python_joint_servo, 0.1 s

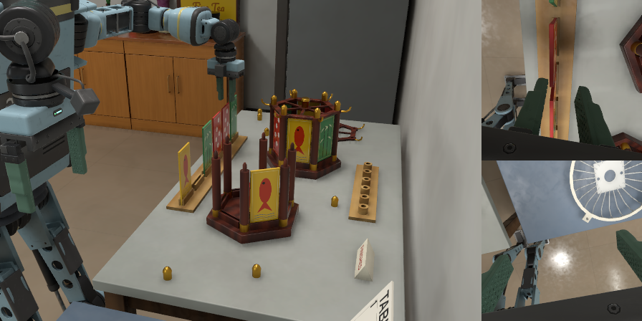R joints -18 128 27 105 121 -77 29, 411 -381 372, 0 0 -100, 0 -100 0, 110. L joints 81 90 -77 98 89 -84 87, 350 571 209, 1 0 -100, 98 -19 1, 30. Torso joints 510. Base. Camera 838 -898 690, -26 87 -42, 96 29 0
right.servo_j([-0.307, 2.235, 0.477, 1.828, 2.118, -1.347, 0.509])
right.gripper.move(0.110)
left.servo_j([1.410, 1.567, -1.346, 1.709, 1.553, -1.463, 1.525])
left.gripper.move(0.030)
torso.move(0.510)
base.move(0.000, 0.000, 0.000)

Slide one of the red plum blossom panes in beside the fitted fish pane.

right.servo_j([-0.308, 2.236, 0.477, 1.827, 2.118, -1.347, 0.508])
left.servo_j([1.378, 1.596, -1.361, 1.673, 1.562, -1.416, 1.643])
